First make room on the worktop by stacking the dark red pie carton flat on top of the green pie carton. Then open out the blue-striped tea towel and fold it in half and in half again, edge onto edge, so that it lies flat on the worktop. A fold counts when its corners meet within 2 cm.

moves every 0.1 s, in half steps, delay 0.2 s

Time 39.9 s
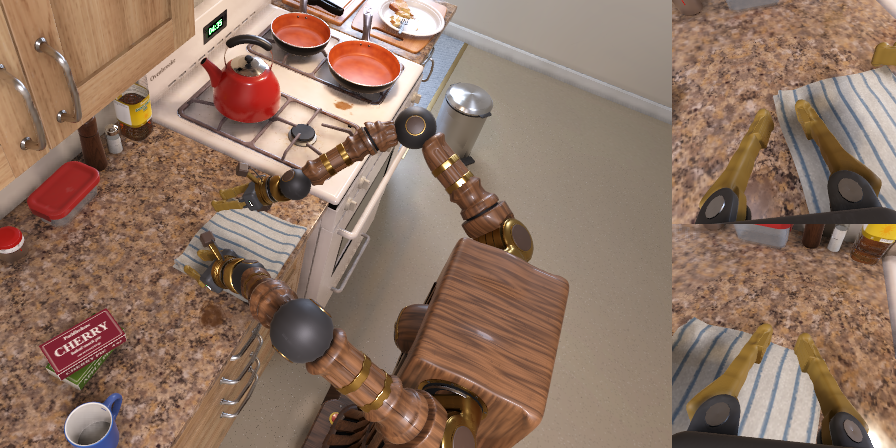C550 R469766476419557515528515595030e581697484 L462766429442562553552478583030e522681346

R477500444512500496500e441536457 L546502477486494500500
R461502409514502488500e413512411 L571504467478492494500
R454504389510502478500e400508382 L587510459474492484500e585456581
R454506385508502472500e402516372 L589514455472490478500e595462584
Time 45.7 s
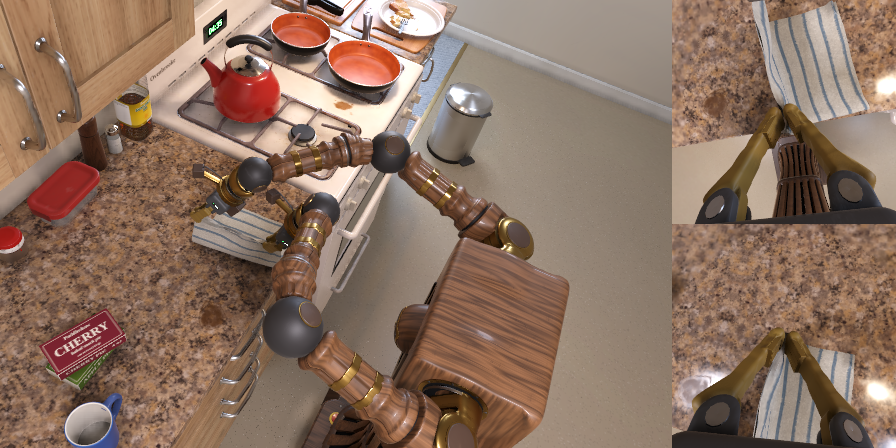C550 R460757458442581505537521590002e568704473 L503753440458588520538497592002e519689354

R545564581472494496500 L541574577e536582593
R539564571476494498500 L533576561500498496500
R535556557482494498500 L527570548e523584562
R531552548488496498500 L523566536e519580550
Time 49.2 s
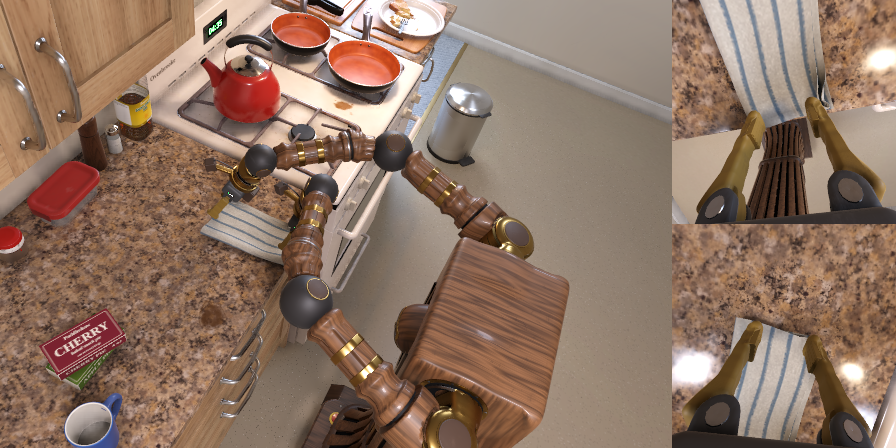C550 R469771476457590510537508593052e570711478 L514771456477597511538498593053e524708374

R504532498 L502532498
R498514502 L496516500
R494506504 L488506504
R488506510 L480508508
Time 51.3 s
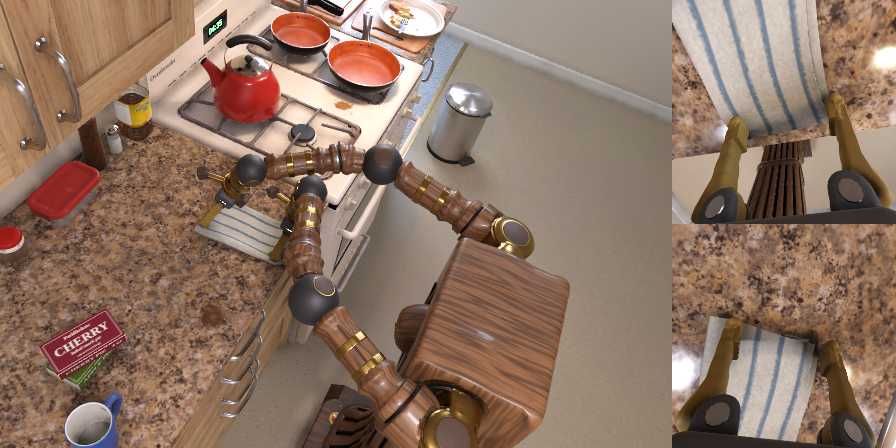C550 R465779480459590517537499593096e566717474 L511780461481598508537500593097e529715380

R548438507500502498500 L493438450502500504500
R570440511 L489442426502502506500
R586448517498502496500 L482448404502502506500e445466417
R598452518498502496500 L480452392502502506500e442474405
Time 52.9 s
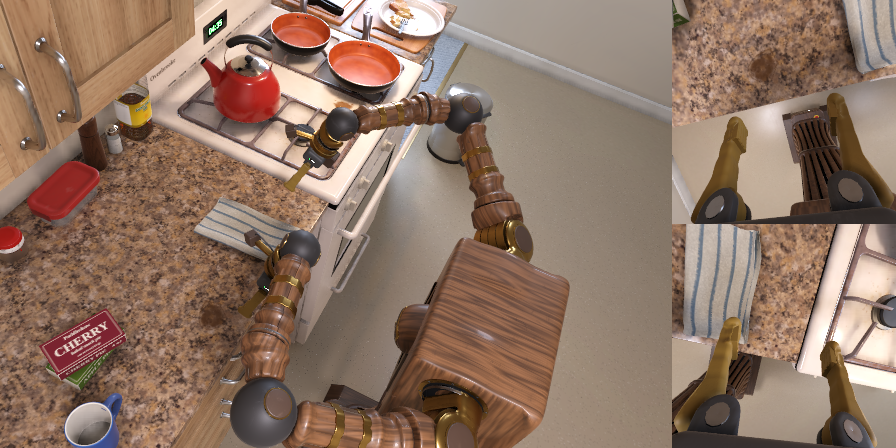C550 R518749492467593515541500591099e613697502 L498749402469594515542499591099e510693318

R506498500
hold
hold
hold
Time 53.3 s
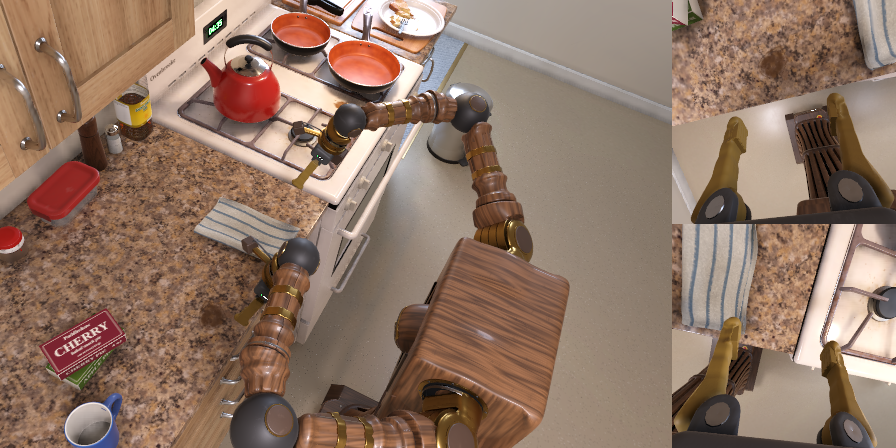C550 R521748492468594515541500591099e615696503 L497748398468594515542500591099e511692314

hold
R504498498
hold
hold
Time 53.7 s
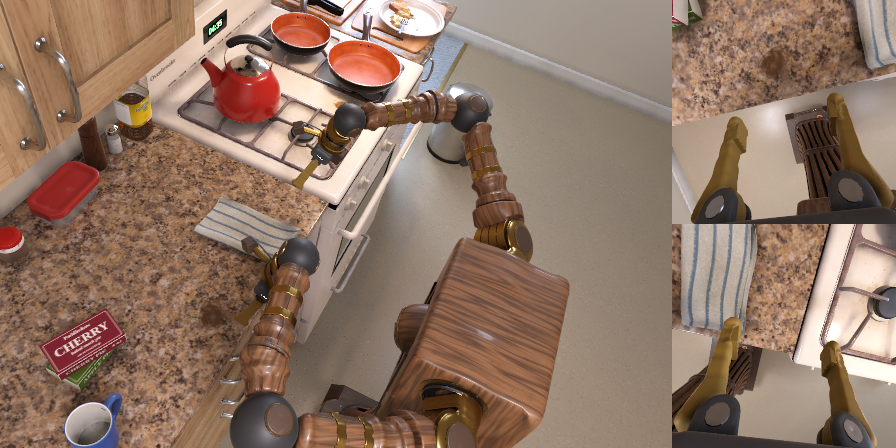C550 R521748492468594515541500591099e615696503 L497748398468594515542500591099e511692314

hold
hold
hold
hold
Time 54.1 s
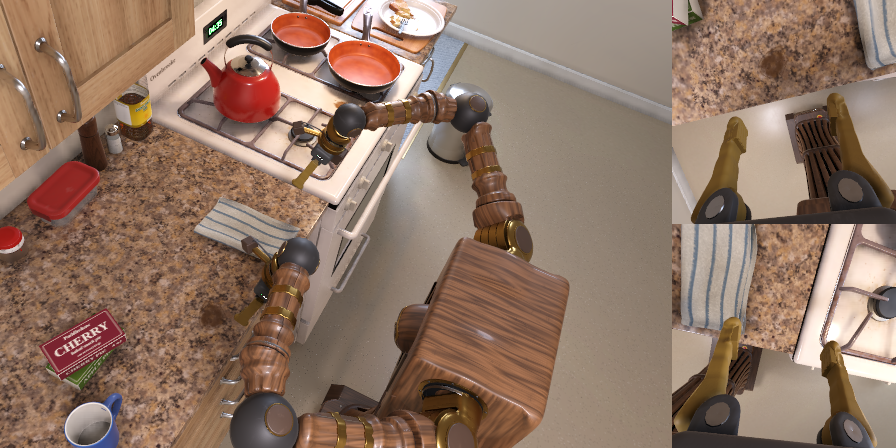C550 R521748492468594515541500591099e615696503 L497748398468594515542500591099e511692314

done
